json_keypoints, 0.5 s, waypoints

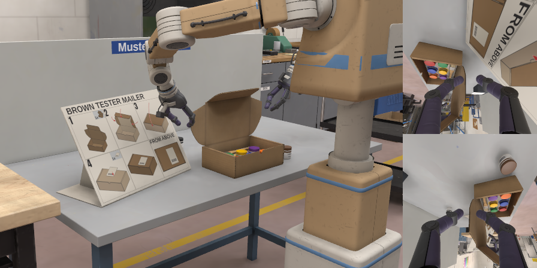R 486 -219 178, 21 58 -79, -93 36 1, 24, tips 0 -20 146, 0 20 146. L 505 205 172, 20 -58 -79, 95 33 0, 23, tips 0 20 146, 0 -20 146. Base. Camera -700 1246 548, 71 -66 -25, -68 -73 2
{"right": {"points": [459.8, -288.2, 272.3, 505.9, -226.6, 177.7, 465.1, -211.0, 178.0], "thumb": [0.0, -20.3, 146.0], "index": [0.0, 20.0, 146.3]}, "left": {"points": [480.8, 274.0, 266.5, 525.6, 211.8, 171.7, 484.7, 197.7, 171.5], "thumb": [0.0, 20.3, 145.9], "index": [0.0, -19.6, 146.3]}, "base": [0.0, 0.0, 0.000]}

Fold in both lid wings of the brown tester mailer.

{"right": {"points": [473.2, -287.2, 267.0, 520.4, -226.4, 172.3, 479.1, -210.4, 172.4], "thumb": [0.0, -21.3, 146.1], "index": [0.0, 19.1, 146.7]}, "left": {"points": [480.3, 274.9, 266.6, 525.4, 212.9, 171.8, 484.5, 199.0, 171.3], "thumb": [0.0, 20.4, 145.9]}}
